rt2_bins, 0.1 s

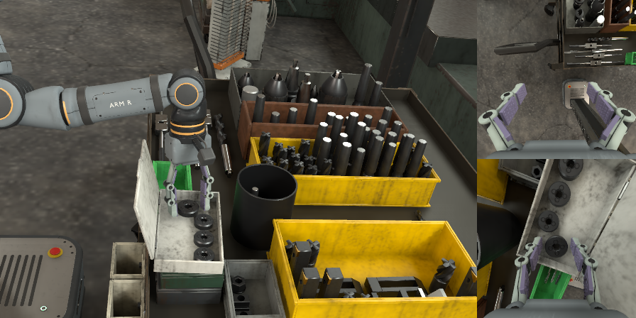R 512 -411 103, 7 -23 -97, -95 -31 0, 54. L 419 334 460, 30 -5 -95, -2 -100 4, 106. Camera 424 -1257 793, 17 81 -56, 99 -12 12

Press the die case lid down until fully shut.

0 128 128 130 128 128 128 125 128 128 128 128 128 128 0
